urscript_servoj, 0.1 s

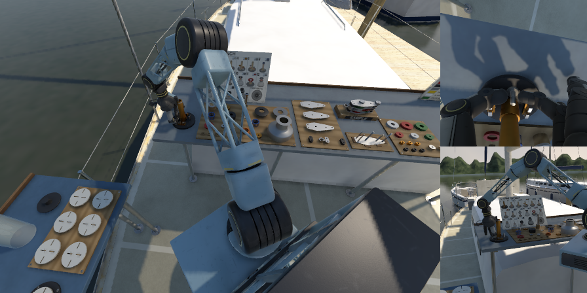R joints 14 51 21 83 -33 57 54, 815 -67 14, -8 -19 -98, 84 -55 4, 18, tips 0 -23 158, 30 109 170, 0 18 160, -30 101 174. Torso joints 485. Base. Camera 2 161 770, 50 -34 -79, -56 -83 0
servoj([0.2507, 0.8857, 0.3676, 1.4526, -0.5732, 1.0008, 0.9382])
rq_move(225)
set_thumb([0.000, -0.023, 0.158])
set_index([0.030, 0.109, 0.170])
set_middle([0.000, 0.018, 0.160])
set_ring([-0.030, 0.101, 0.174])
set_torso([0.485])
set_base([0.000, 0.000, 0.0000])

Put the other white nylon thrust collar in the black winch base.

servoj([0.2551, 0.8509, 0.3740, 1.4484, -0.5545, 1.0350, 0.9198])
rq_move(210)
set_thumb([0.000, -0.026, 0.158])
set_index([0.030, 0.118, 0.163])
set_middle([0.000, 0.024, 0.160])
set_ring([-0.030, 0.115, 0.165])
set_base([0.000, 0.000, 0.0001])
